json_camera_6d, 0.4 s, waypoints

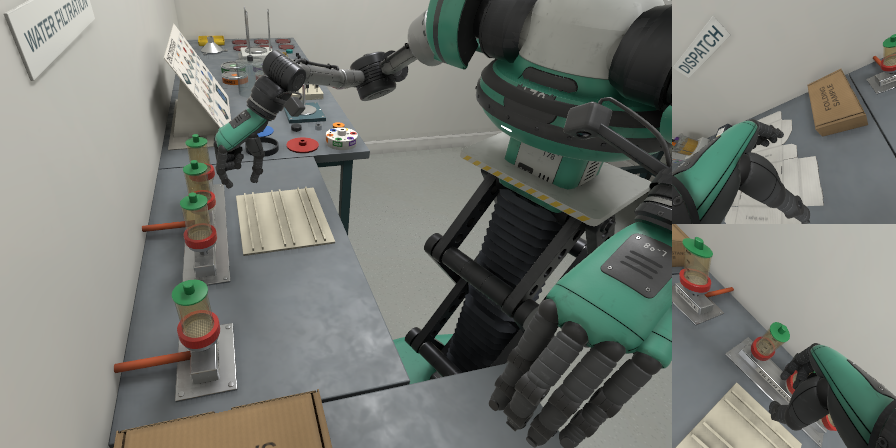R -188 -88 823, -3 80 61, -90 24 -36, 21, tips 15 22 124, 16 71 125, 6 43 74, -9 40 66, -21 39 59. L 180 120 348, -4 81 59, 82 -31 48, 96, tips 15 12 123, 21 -106 124, 4 -106 125, -13 -107 122, -28 -104 102. Camera 585, 3 -80 -60
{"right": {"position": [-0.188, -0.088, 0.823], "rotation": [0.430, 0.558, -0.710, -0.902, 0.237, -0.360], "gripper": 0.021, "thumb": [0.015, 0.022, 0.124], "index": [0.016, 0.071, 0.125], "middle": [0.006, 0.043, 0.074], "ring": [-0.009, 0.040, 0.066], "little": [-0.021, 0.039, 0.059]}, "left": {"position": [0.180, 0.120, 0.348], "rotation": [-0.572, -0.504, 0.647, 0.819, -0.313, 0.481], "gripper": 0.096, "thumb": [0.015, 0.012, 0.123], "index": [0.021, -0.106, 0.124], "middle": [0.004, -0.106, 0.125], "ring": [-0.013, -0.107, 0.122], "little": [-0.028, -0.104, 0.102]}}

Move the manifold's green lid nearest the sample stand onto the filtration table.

{"right": {"position": [-0.239, -0.095, 0.741], "rotation": [0.656, 0.475, -0.586, -0.753, 0.370, -0.544], "gripper": 0.002, "thumb": [0.016, 0.038, 0.121], "index": [0.017, 0.055, 0.122], "middle": [0.006, 0.044, 0.072], "ring": [-0.010, 0.041, 0.064], "little": [-0.021, 0.039, 0.058]}, "left": {"position": [0.180, 0.120, 0.348], "rotation": [-0.572, -0.505, 0.647, 0.819, -0.313, 0.480], "gripper": 0.096, "thumb": [0.015, 0.012, 0.123], "index": [0.021, -0.106, 0.124], "middle": [0.004, -0.106, 0.125], "ring": [-0.013, -0.107, 0.122], "little": [-0.028, -0.104, 0.102]}}
